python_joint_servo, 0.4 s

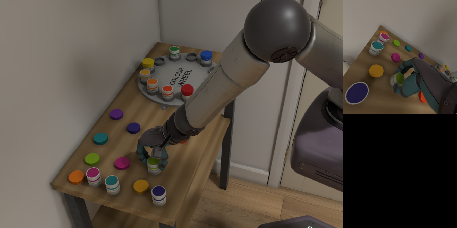R joints -64 54 -33 113 7 -8 42, 479 237 35, 0 0 -100, 100 0 0, 35, tips 15 22 124, 24 72 125, 6 72 125, -10 41 66, -21 39 59. Torso joints 702. Base. Camera 11 785 848, 44 -60 -66, -83 -56 -4
arm.servo_j([-1.115, 0.948, -0.577, 1.967, 0.118, -0.141, 0.740])
arm.gripper.move(0.035)
arm.move_thumb(0.015, 0.022, 0.124)
arm.move_index(0.024, 0.072, 0.125)
arm.move_middle(0.006, 0.072, 0.125)
arm.move_ring(-0.010, 0.041, 0.066)
arm.move_little(-0.021, 0.039, 0.059)
torso.move(0.702)
base.move(0.000, 0.000, 0.000)

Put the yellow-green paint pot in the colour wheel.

arm.servo_j([-1.116, 0.923, -0.584, 1.974, 0.111, -0.127, 0.734])
arm.gripper.move(0.017)
arm.move_thumb(0.016, 0.032, 0.122)
arm.move_index(0.023, 0.067, 0.125)
arm.move_middle(0.006, 0.067, 0.124)
arm.move_ring(-0.010, 0.040, 0.064)
arm.move_little(-0.021, 0.039, 0.058)
